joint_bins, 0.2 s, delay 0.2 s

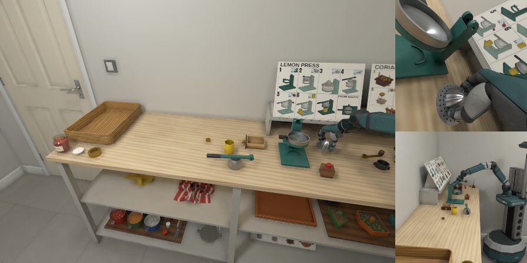R joints 7 32 78 32 -12, 729 -71 69, 2 -13 -99, 100 5 1, 38, tips 17 17 124, 20 72 125, 3 67 126. Torso joints 468. Base. Camera 25 779 725, 82 -21 -53, -27 -96 -3

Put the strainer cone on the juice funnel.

121 115 130 138 131 61 126 128 128 128 128 128 128 127 128 128 128 128 128
